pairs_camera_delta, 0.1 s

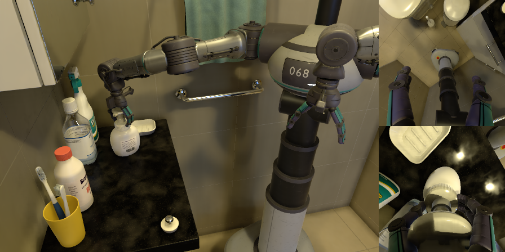R -216 -14 877, 3 85 52, 89 21 -40, 40, tips 0 -27 94, 8 25 95, -8 25 95. L 253 9 552, 3 85 52, -84 -26 48, 83, tips 0 50 96, 8 -49 97, -8 -49 97. Camera 555, -4 -85 -52

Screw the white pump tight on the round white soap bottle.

R: position x=-2 y=+1 z=+1 grip=-15 thumb thumb_x=+0 thumb_y=+36 thumb_z=-17 index index_x=+0 index_y=-32 index_z=-12 middle middle_x=+0 middle_y=-32 middle_z=-12 | L: position x=-3 y=+0 z=+0 rotation rx=+0.0 ry=+0.1 rz=-0.1
